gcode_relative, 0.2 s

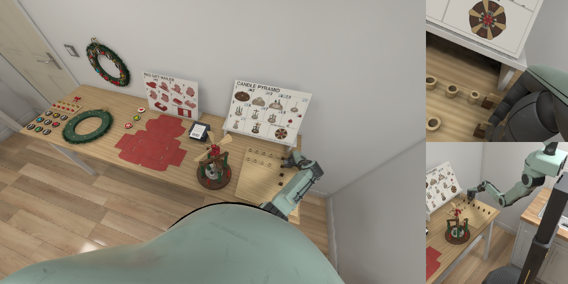R 701 -250 56, 8 19 -98, 98 -18 5, 0, tips 20 45 148, 22 64 150, 8 53 88, -13 48 79. Base. Camera 101 22 936, 57 18 -80, 30 -95 0

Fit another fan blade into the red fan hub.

G91 G1 X0.0 Y-0.4 Z9.4 A0.0 B0.0 C0.0 S0.2
M100 (thumb) 0.2 2.4 -0.7
M100 (index) 0.5 -1.7 -0.6
M100 (middle) 0.0 -0.1 -1.7
M100 (ring) 0.0 0.0 -1.9
